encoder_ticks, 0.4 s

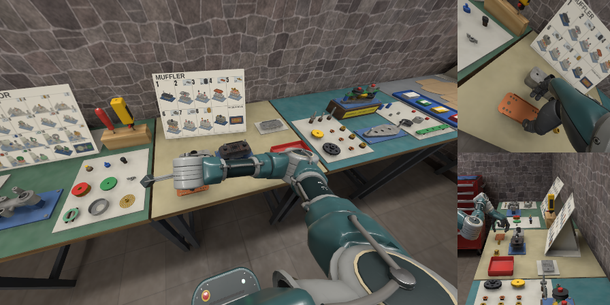R joints 59 26 -75 124 28 -102 83, 454 29 51, 0 2 -100, 100 -1 0, 51, tips 15 13 124, 24 79 125, 6 80 125, -10 40 66, -22 39 59. Torso joints 687. Base. Head -16 49. Camera 129 -24 546, 63 -18 -75, -28 -96 0
2722,2347,1193,3456,2372,888,2987,51,15,13,124,24,79,125,6,80,125,-10,40,66,-22,39,59,687,0,0,2048,1865,2601

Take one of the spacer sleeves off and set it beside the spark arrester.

2762,2439,1264,3482,2462,907,2923,29,15,26,124,24,68,125,6,69,125,-10,40,66,-21,39,59,689,0,0,2048,1866,2601
